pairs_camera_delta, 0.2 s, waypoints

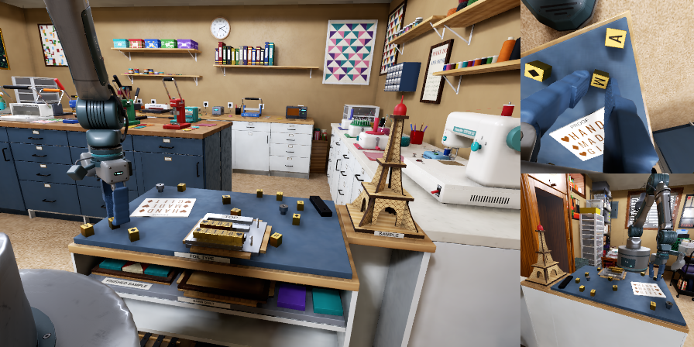R -353 104 652, -4 95 30, -71 -24 66, 27. Base. Camera 340, 3 -95 -30

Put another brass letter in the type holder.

position x=+1 y=+3 z=-1 rotation rx=+0.3 ry=+0.3 rz=-0.4 grip=-2 | base forward=+0 left=+0 turn_left=+0.0
